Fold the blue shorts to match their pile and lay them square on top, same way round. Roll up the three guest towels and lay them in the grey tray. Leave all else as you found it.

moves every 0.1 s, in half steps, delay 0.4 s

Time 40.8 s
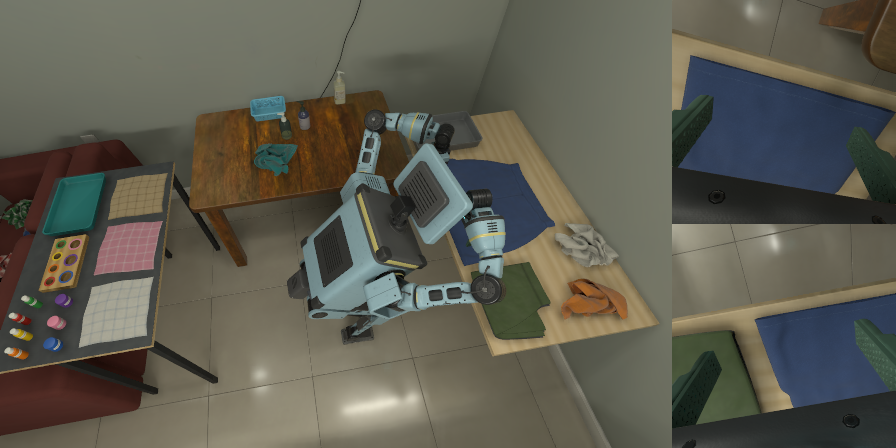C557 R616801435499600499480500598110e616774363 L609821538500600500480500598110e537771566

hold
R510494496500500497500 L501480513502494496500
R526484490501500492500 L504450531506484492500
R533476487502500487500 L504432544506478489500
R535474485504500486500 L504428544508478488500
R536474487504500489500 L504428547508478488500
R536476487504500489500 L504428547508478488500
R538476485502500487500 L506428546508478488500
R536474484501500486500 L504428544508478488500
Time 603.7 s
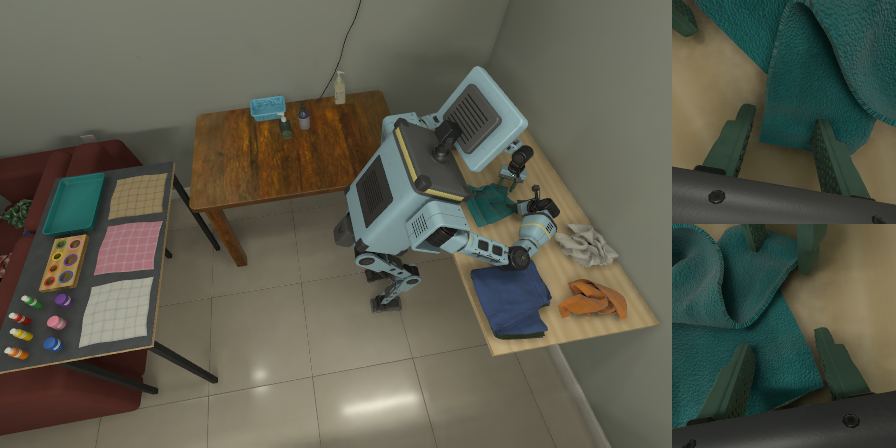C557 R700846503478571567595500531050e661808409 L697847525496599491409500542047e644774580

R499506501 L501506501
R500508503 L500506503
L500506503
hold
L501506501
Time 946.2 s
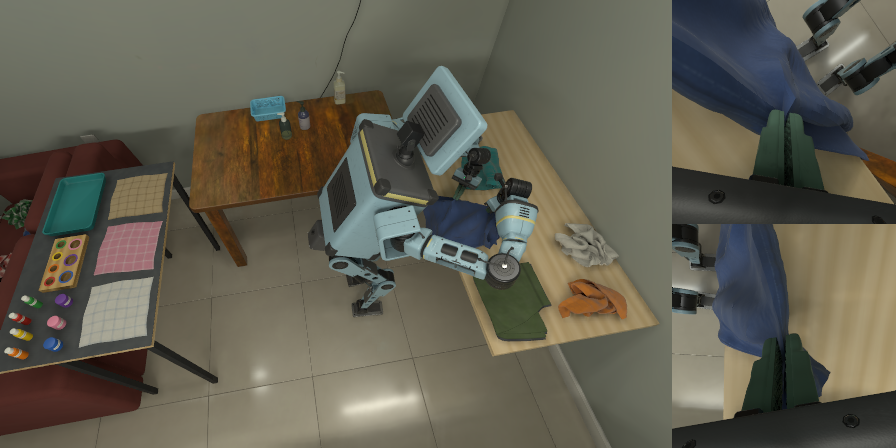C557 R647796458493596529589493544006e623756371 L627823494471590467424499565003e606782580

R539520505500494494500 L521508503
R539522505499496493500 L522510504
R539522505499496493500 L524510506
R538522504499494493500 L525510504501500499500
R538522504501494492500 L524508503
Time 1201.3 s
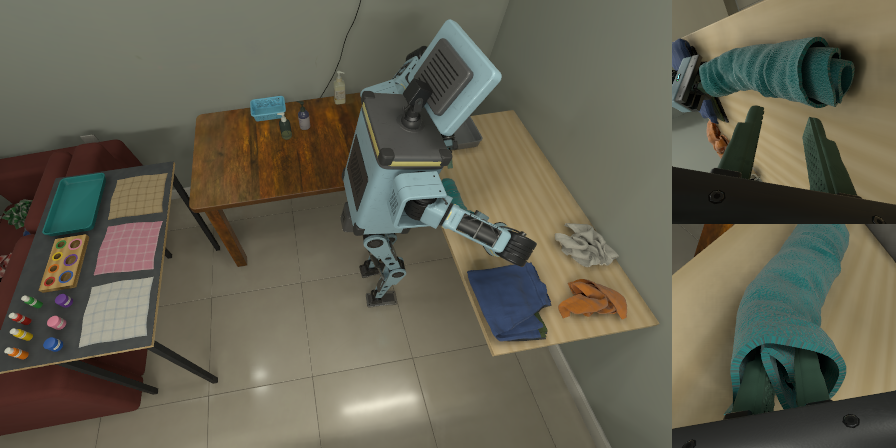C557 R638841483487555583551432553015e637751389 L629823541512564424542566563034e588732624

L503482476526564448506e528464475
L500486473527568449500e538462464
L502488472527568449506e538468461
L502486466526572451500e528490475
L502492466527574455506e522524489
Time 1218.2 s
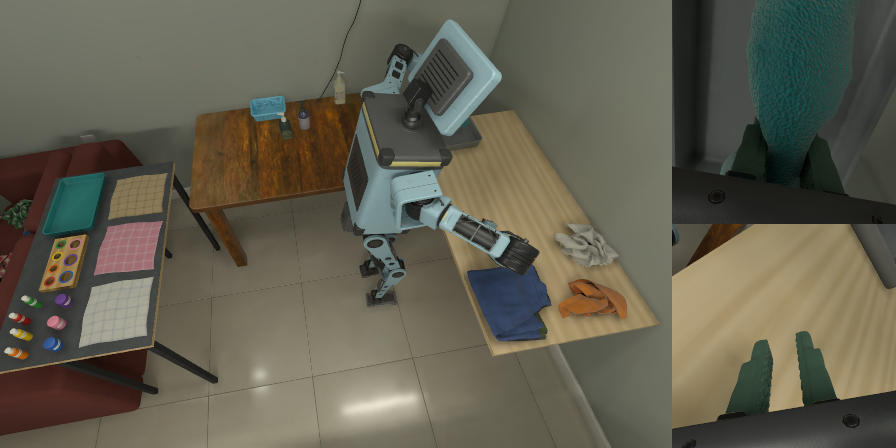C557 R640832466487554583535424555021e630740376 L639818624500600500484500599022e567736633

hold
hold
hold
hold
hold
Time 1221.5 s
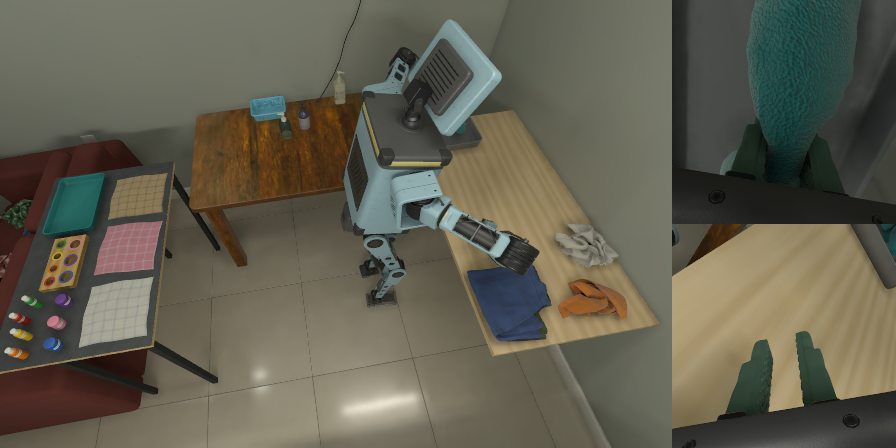C557 R640832466487554583535424555021e630740377 L638831627500600500485500599022e570739632

L498526510
L498524513
L499520514
L499516517
L496514520
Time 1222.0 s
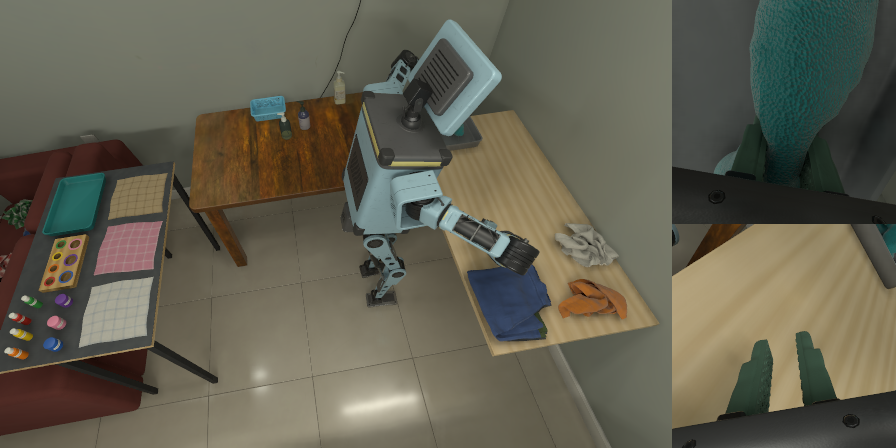C557 R640832466487554583535424555021e630740377 L638838628500600500485500599022e573742632

L494512521
L497510521
L497510521
L497508518
L498506515
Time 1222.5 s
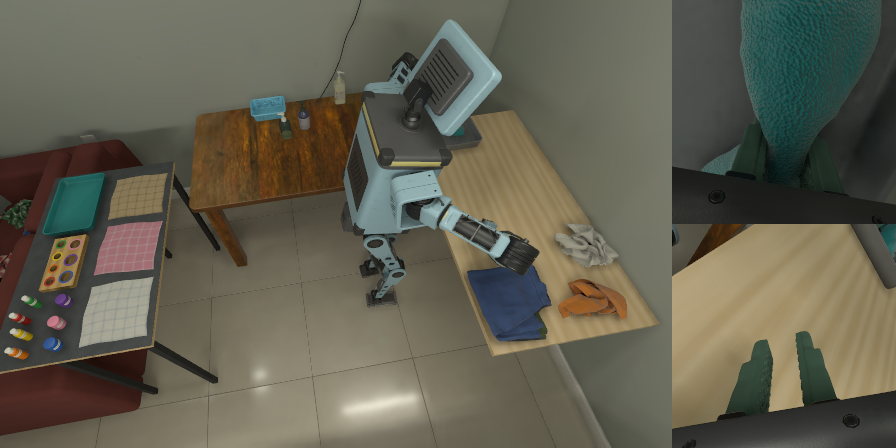C557 R640832466487554583535424555021e630740377 L637844633500600500485500599022e574745631

L499506511500502500500e490520501
L498504513e476540503
R500500500 L495502515e476532503
hold
hold
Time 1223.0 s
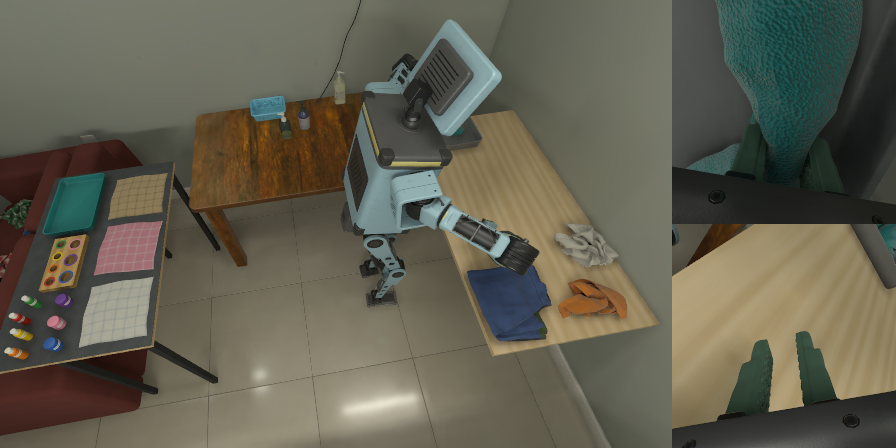C557 R640832466487554583535424555021e630740377 L637846638500600500485500599022e573748631

hold
hold
L500502500500498500510
L500502497500498500520
L502502496
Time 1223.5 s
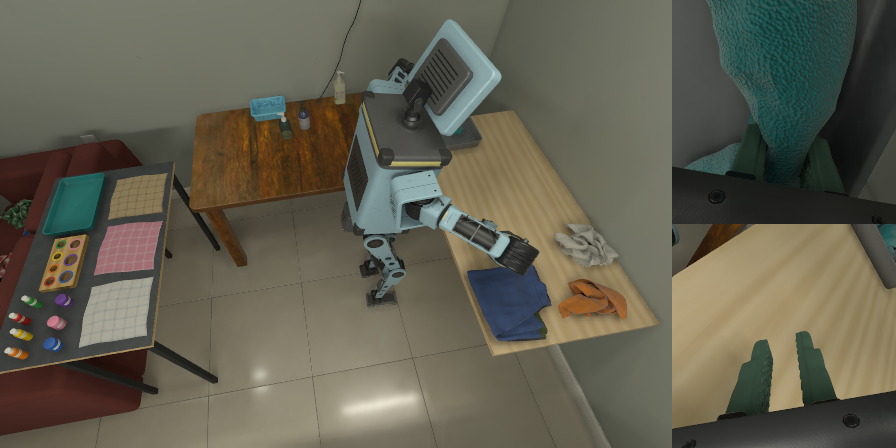C557 R640832466487554583535424555021e630740377 L636846640500600500485500599022e570752631

L502500493501500499511
L502498490
L502498490500500500511
L502498490
L504498489
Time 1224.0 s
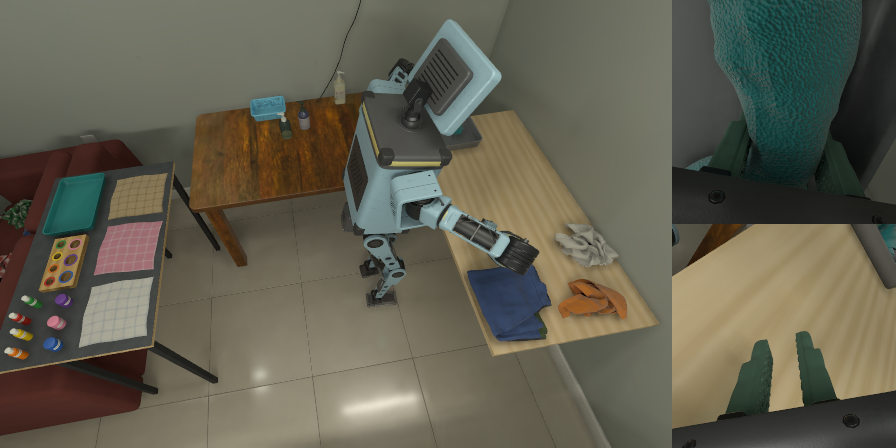C557 R640832466487554583535424555021e630740377 L636847639500600500484500599049e571752631

L502498493
hold
hold
hold
hold
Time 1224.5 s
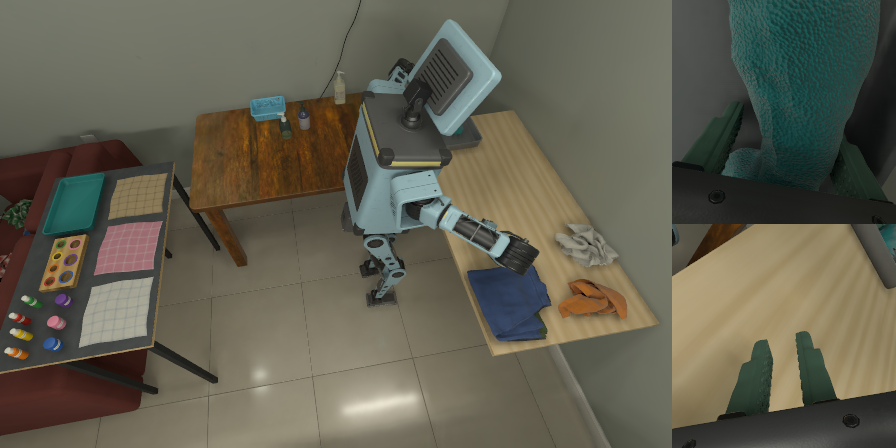C557 R640832466487554583535424555021e630740377 L637846637500600500484500599064e571752631

L499490501
L499480501
L500472500
L501470499
L500468500
L499466501
L500462500
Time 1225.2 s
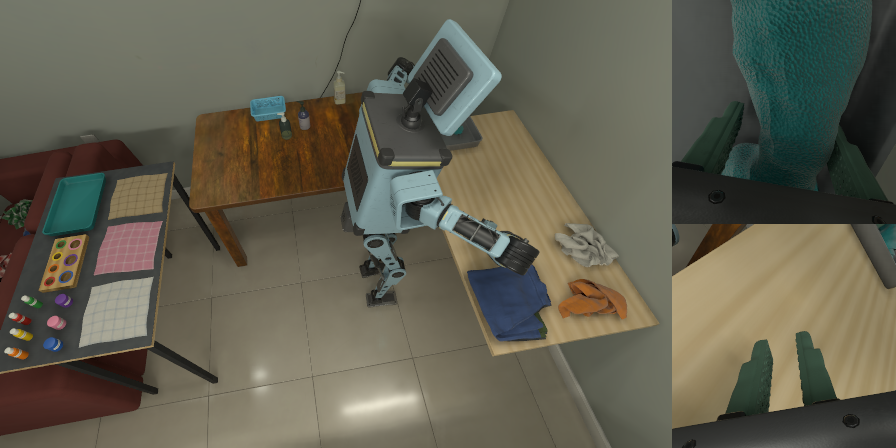C557 R640832466487554583535424555021e630740377 L637843637500600500484500599064e570751632

L499462499
L499462499500500503500
L499462496500498503500
L499460493
L498460491499498501500
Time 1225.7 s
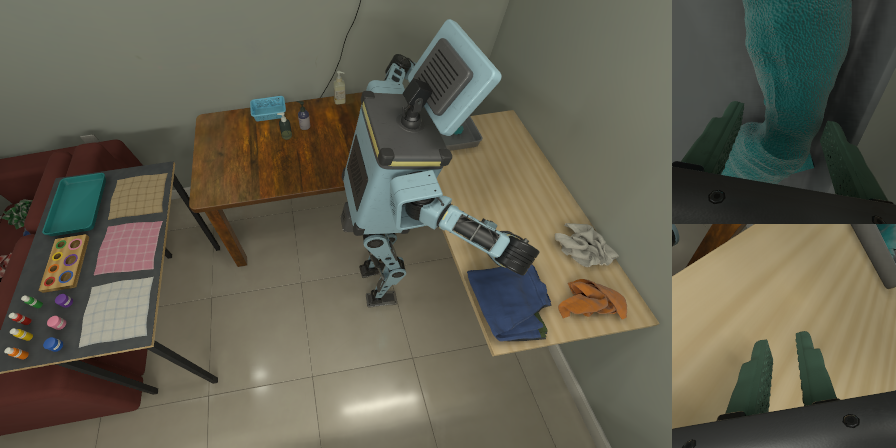C557 R640832466487554583535424555021e630740377 L637833637500600500485500599064e566748633

L498462489
L498464486500498503500
L500466484
L500466484
L497468484499498501500
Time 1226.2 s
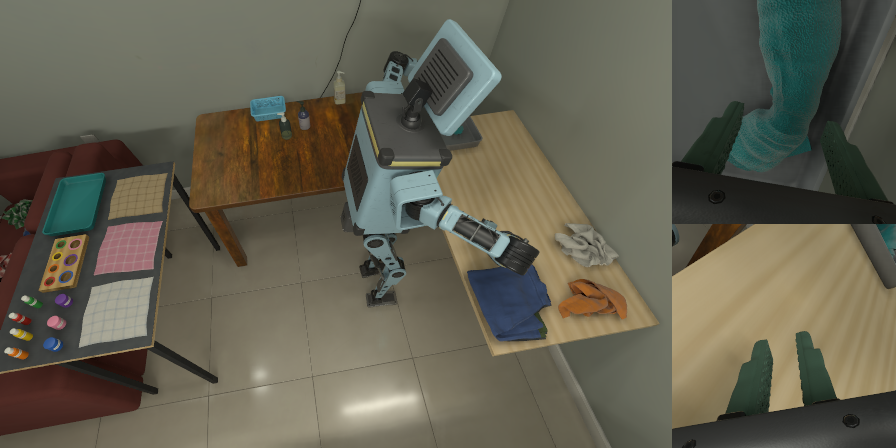C557 R640832466487554583535424555021e630740377 L636823635499600500483500599064e563744634

L497472484
L498476486
L499480487500500503500
L499488493
L500496497500500500500
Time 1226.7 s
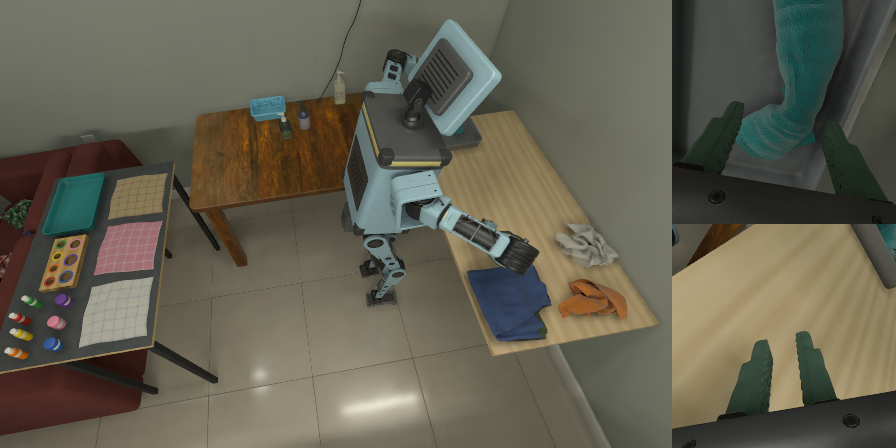C557 R640832466487554583535424555021e630740377 L635813631497600500482500598064e562742634

L500500500
hold
L501502499500500500494
L510504494
L519508488500500500489
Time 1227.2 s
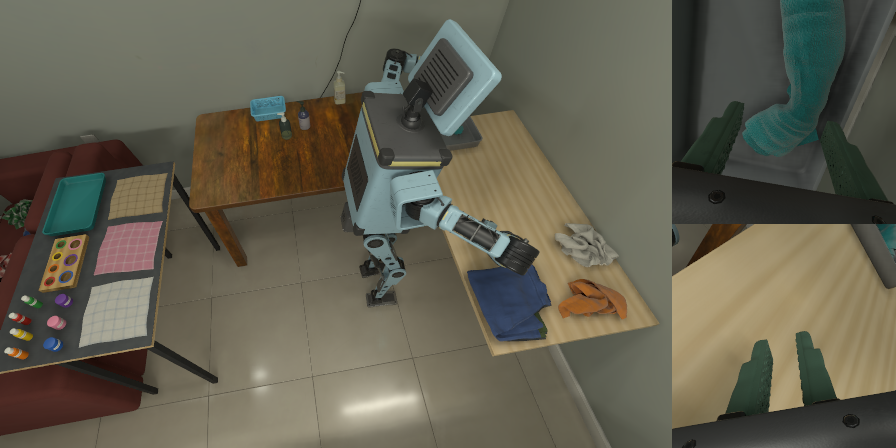C557 R640832466487554583535424555021e630740377 L635810629496600500481500598064e561741635

L525512486
L526514485500502497492
L528516483e530500492
L531518484501500499491
L532520482
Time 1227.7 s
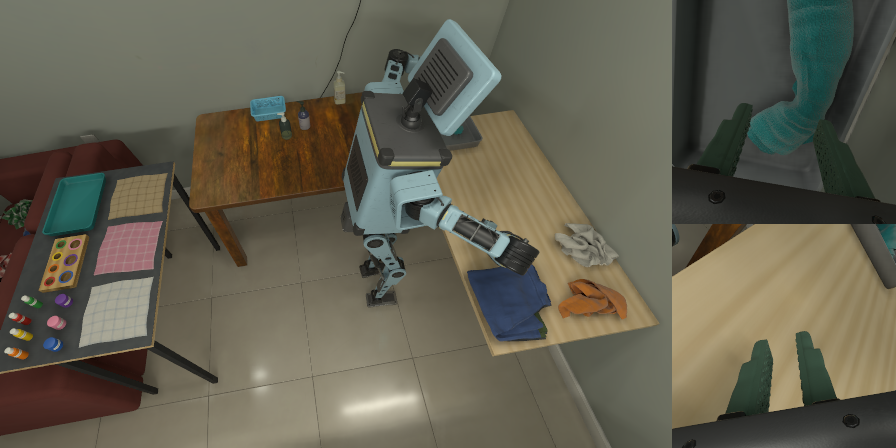C557 R640832466487554583535424555021e630740377 L639811627496600500481500598052e565742634

L529524482499502499490
L531526484
L529528485500502497490
L528528486
L528530486501502499495
